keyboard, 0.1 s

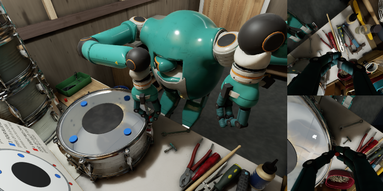R -13 448 415, 8 100 -3, 98 -8 -16, 2, tips 0 -9 145, 12 9 147, -12 11 147. L 201 349 286, 0 100 -1, 20 -1 -98, 0, tips 0 -1 139, 12 7 141, -12 0 145. Base. Camera 1378, -5 64 77, 100 7 0

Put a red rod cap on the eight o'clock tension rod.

R> x2 thumb 0 -7 3 index 0 6 2 middle 0 6 2
